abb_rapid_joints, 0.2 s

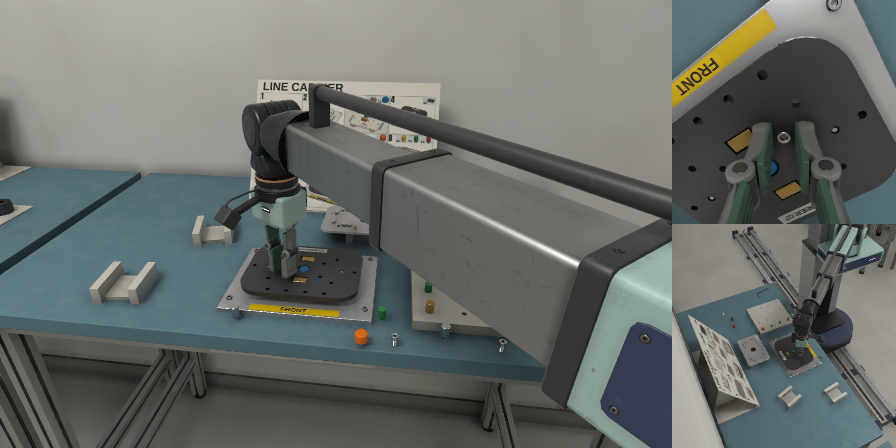R joints 50 90 162 162 0 -90 -107, 553 -600 895, 0 0 -100, 84 -54 0, 17. Torso joints 630. Base. Camera 385 -22 1279, 12 -88 -46, -99 -14 0
MoveAbsJ [50.1,90.2,161.8,161.6,0.1,-90.2,-107.4], vmax, fine, tool0;
g_MoveTo 16.7;
Set_torso [630.0];
Set_base [0.0,0.0,0.0];

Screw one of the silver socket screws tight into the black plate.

MoveAbsJ [50.0,90.2,161.9,161.7,0.1,-90.3,-140.9], vmax, fine, tool0;
Set_base [-0.2,0.0,0.0];
